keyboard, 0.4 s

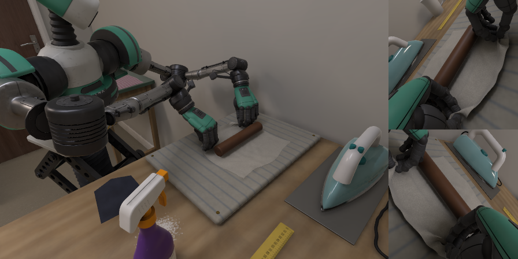R 19 436 621, 1 100 0, 90 0 -43, 0, tips 16 44 121, 21 57 124, 4 57 124, -13 56 122, -28 58 110. L 159 436 748, 0 100 0, -19 0 98, 0, tips 16 -43 121, 21 -57 124, 4 -59 124, -12 -57 122, -28 -59 109. Base. Camera 467, -2 52 85, 100 5 0

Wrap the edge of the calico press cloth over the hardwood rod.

R> d5 r20 s5 thumb 0 1 -1 index 0 -1 0 middle 0 -1 0 ring 0 -1 0 little 0 -1 0 L> d5 r20 s6 thumb -1 -3 0 index -1 2 0 middle 0 1 0 ring 0 2 0 little 0 2 0
